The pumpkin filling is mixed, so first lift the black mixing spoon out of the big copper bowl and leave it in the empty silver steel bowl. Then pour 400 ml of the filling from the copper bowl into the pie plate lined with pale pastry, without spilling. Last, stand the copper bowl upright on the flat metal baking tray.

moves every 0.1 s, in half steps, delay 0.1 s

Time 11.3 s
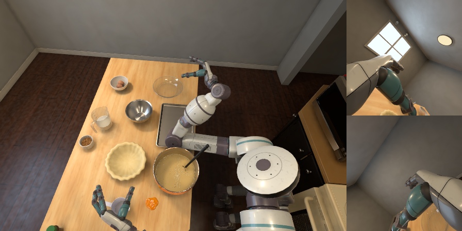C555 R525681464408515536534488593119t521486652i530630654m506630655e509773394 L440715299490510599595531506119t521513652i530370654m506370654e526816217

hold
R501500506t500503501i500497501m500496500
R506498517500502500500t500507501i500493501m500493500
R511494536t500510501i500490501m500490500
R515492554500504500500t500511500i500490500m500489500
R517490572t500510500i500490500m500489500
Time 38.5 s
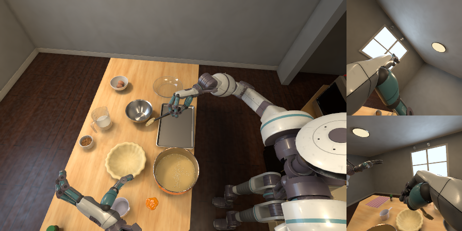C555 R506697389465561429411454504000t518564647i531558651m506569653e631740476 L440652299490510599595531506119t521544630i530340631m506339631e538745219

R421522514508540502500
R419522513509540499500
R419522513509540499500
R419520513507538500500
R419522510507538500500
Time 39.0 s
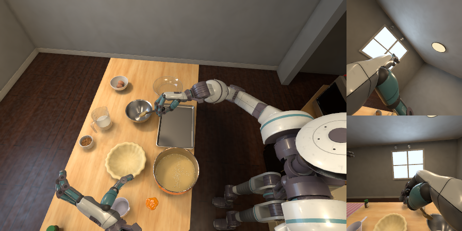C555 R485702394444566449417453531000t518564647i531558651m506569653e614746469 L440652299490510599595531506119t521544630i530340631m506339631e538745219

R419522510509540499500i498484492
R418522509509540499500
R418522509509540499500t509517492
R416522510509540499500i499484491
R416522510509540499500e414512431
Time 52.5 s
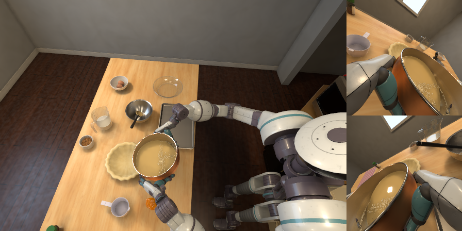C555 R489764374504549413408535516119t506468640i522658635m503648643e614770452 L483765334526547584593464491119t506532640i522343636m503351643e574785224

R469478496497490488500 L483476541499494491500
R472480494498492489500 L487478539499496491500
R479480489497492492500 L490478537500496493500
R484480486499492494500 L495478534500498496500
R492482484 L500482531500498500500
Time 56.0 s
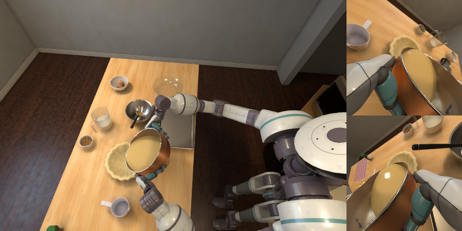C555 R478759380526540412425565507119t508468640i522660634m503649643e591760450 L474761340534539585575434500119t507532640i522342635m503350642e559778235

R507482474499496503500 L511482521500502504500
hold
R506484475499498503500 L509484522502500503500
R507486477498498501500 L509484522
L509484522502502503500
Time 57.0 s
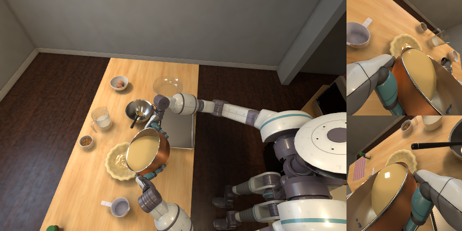C555 R478759380528538412428569507119t509468640i522660634m503649643e589759449 L474760340536538585572431500119t508532640i522342635m503350642e558777236

L511484521501502502500
R506484475499496503500
hold
R507484474499498503500
L509484522500502504500
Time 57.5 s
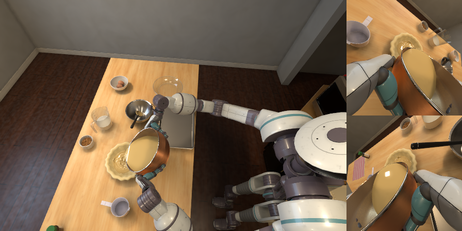C555 R478758380529537412429571506119t509468640i522660634m503649643e588759449 L474760340537537585571429500119t509532640i522342635m503350642e557777237

hold
R506486475
L511486521501500506500
hold
hold
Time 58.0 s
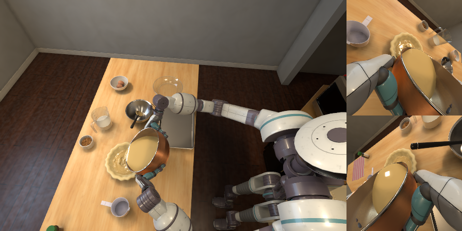C555 R477758380529537412430571507119t509468640i522660634m503649643e588758449 L474760340537537585570429500119t509532640i522342635m503350642e557776237

hold
hold
hold
hold
hold
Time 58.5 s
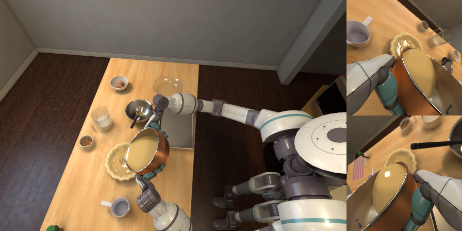C555 R477758380529537412430571507119t509468640i522660634m503649643e588758449 L474759340537537585570429500119t509532640i522342635m503350642e557777237

hold
hold
hold
hold
hold
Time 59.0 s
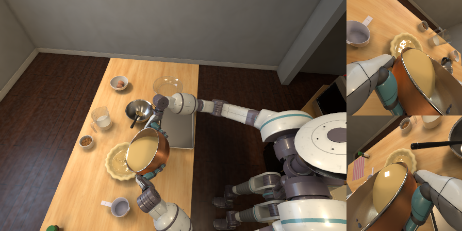C555 R478758380529537412430571507119t509468640i522660634m503649643e588758449 L474759340537537585570429500119t509532640i522342635m503350642e557777237

hold
R507486474499498503500 L511486521500502504500
hold
hold
L509486522
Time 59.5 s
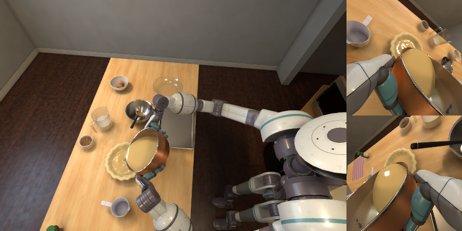C555 R478758380530537412431572507119t509468640i522660634m503649643e588758449 L474759340538537585570428500119t509532640i522342635m503350642e557776237

hold
L509486522501500506500
L511486521
hold
hold
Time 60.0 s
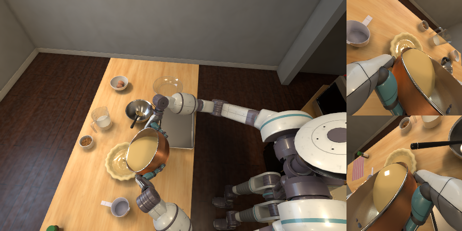C555 R478758380529537412431572507119t509468640i522660634m503649643e588758449 L474759340538536585570428500119t509532640i522342635m503350642e557776237

hold
hold
hold
hold
hold
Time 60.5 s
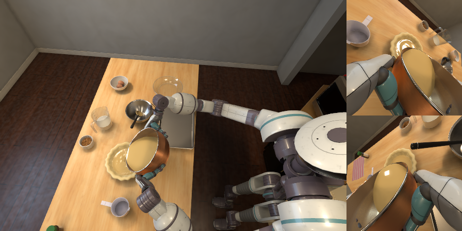C555 R478758380530537412431572507119t509468640i522660634m503649643e588758449 L474759340538537585570428500119t509532640i522342635m503350642e557776237

hold
hold
hold
hold
hold
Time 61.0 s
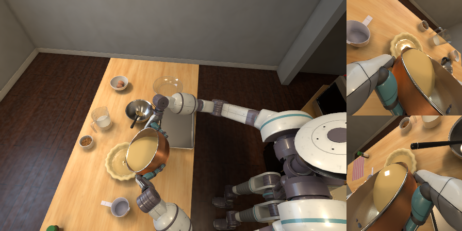C555 R478758380529537412431572507119t509468640i522660634m503649643e588758449 L474759340538537585570428500119t509532640i522342635m503350642e557776237

hold
hold
R506488475500496507500 L511488521
R507490474499496510500 L511488521502500511500
R507492474500498512500 L511490521501500513500
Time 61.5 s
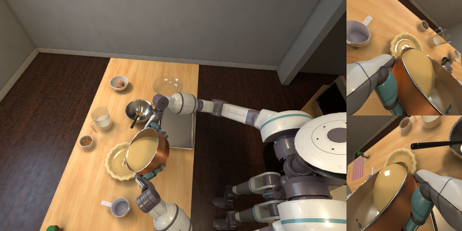C555 R478758380530537412430571507119t509468640i522660634m503649643e588758449 L474759340537537585570428500119t509532640i522342635m503350642e557776237

R510492475500498514500 L514490522502502515500
R510490475500498514500 L514490522501502516500
R509490473500498514500 L514490522501500516500
R507492474500496514500 L511490521502500515500
R507492474500496514500 L509490522502500515500
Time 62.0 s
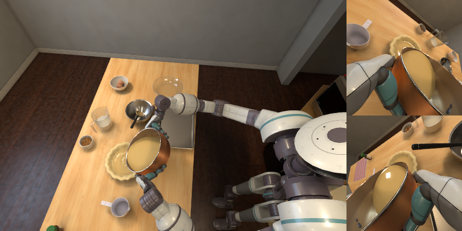C555 R478759380526540412425566507119t509468640i522660634m503649643e591760450 L475760340534540585575434500119t509532640i522342635m503350642e559778235

R507490474499498513500 L509490522501502513500
R508488476500498512500 L512488523501502513500
hold
L511488521
L509488522
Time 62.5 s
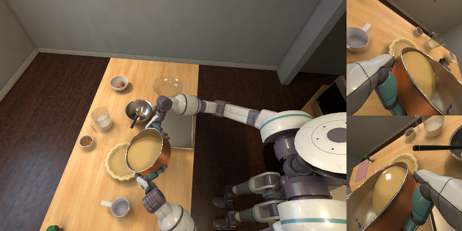C555 R478759380524542412420560507119t509468640i522660634m503649643e593761450 L475761340532542585580440500119t509532640i522342635m503350642e561779234

hold
R506488475
hold
hold
L509486522500500504500
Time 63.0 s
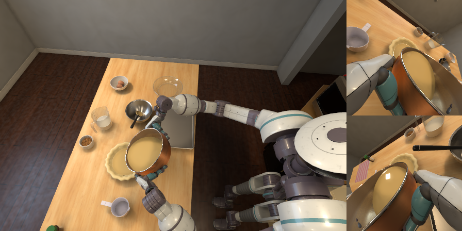C555 R478759380524542412420560507119t509468640i522660634m503649643e593761450 L475761340532541585580440500119t509532640i522342635m503350642e561779234

R507488474498496501500 L509486522501500502500
R506488475497498499500
R506486475499498498500 L509486522500500500500
R507486474499496498500 L509484522501502497500
R507484474498496497500 L509484522501502497500
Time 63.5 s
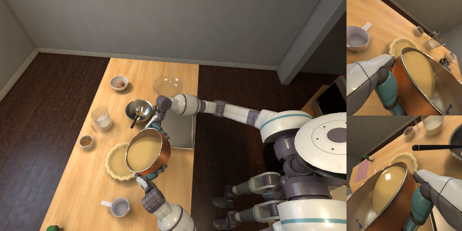C555 R478759380525541412422562507119t509468640i523660634m503649643e592761450 L475761340532541585578437500119t508532640i522342635m503350642e560779235

R506486475500498496500 L509486522501502497500
R506484475499498498500 L509484522502502499500
R506484475499496498500 L509482522500500500500
R506486475499496498500 L509484522500500500500
R506486475499498498500 L509486522502502499500
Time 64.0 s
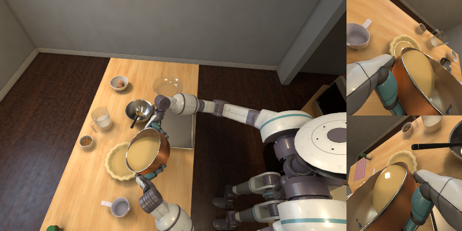C555 R478758380527539412426567507119t510468640i522660634m503649643e590759450 L475760340535539585574432500119t509532640i522342635m503350642e559778236

R505486473499498498500 L508486521502502499500
R505486473499496498500 L508484521500502500500
R506484475499496498500 L509484522500500500500
hold
L511486521
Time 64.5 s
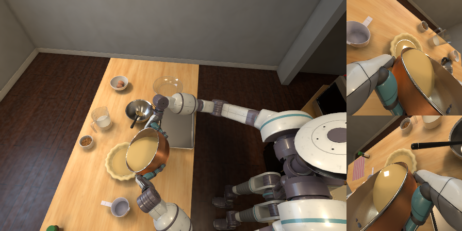C555 R477758380529537412430571507119t510468640i522660634m503649643e588758449 L474759340537537585570429500119t509532640i522342635m503350642e557776237

R507488474499498503500 L511486521500502504500
hold
hold
R506488475499498506500
R507488474498498508500 L511488521501502509500
